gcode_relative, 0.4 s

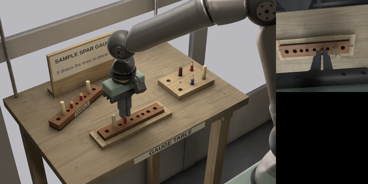R 402 274 60, 0 0 -100, 0 100 0, 5. Camera -380 784 850, 65 -46 -61, -59 -81 -1

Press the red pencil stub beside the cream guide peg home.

G91 G1 X0.1 Y0.3 Z-12.9 A0.0 B0.0 C0.0 S0.0
